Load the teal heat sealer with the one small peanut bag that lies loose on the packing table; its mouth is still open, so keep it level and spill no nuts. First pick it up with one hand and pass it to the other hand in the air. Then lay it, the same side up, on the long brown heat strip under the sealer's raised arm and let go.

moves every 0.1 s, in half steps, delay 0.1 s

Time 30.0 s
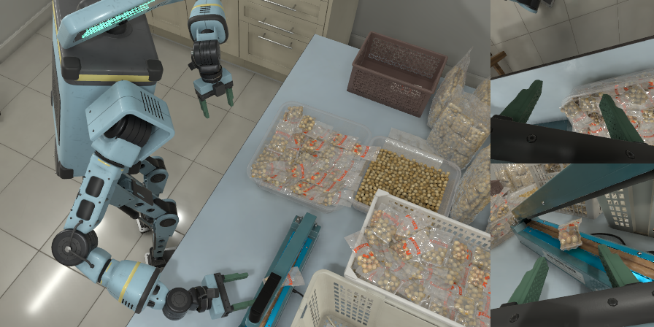C558 R502831354590531530531500405075e387790370 L478800490511598482584500555080e464740577

R449454476495500514500e463450496
R464468482497500510500e474470501
R483486490498500506500e489488502
R495496497
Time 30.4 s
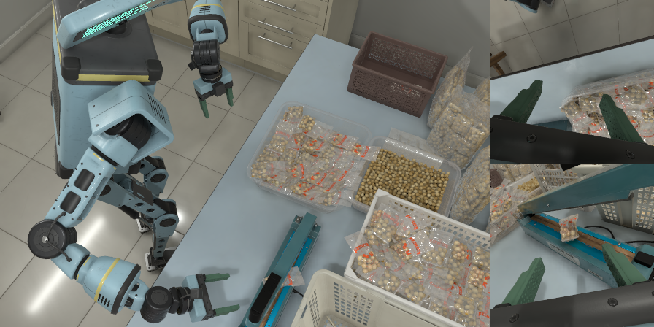C558 R491821348586542529532500405080e378778369 L478800490511598482584500555080e464740577

hold
hold
hold
hold
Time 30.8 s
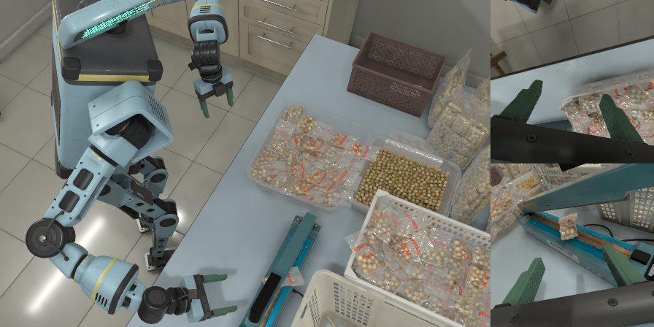C558 R490821348586542529532500405080e378778369 L478800490511598482584500555080e464740577

hold
hold
hold
hold
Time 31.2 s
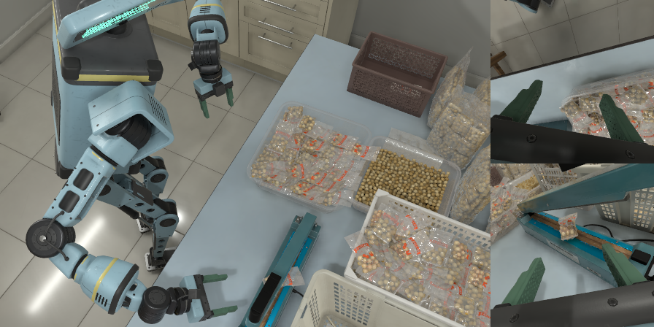C558 R490821348586542529532500405080e378778369 L478800490511598482584500555080e464740577

hold
hold
